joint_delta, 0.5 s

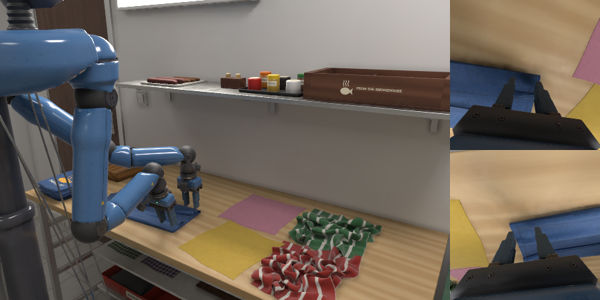R joints -8 -20 125 -2 -89 6, 364 -184 45, 27 0 -96, -3 100 -1, 41. L joints -42 41 46 -3 -84 -136, 526 -175 44, 7 0 -100, 2 -100 0, 40. Torso joints 723. Base. Camera -579 -1052 724, 80 51 -30, 53 -85 -2

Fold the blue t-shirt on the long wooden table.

R514522451508491487500 L498538387508567504500 B500500500
